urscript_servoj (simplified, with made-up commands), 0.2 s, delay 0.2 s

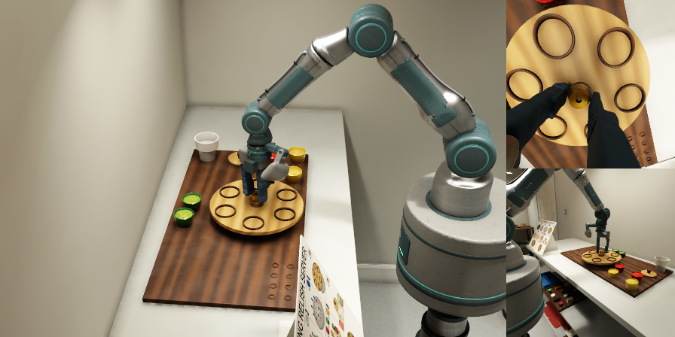R joints 2 37 102 3 44 -57, 572 -13 952, -5 4 -100, -80 60 6, 37. Torso joints 230. Base. Camera 414 1546 2026, 10 -84 -53, -99 -11 0
servoj([0.0411, 0.6419, 1.7814, 0.0549, 0.7649, -1.0033])
rq_move(149)
set_torso([0.230])
set_base([0.000, 0.000, 0.0000])

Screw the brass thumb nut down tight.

servoj([0.0459, 0.6453, 1.7767, -0.0183, 0.7767, -1.8500])
set_base([0.000, 0.000, 0.0001])
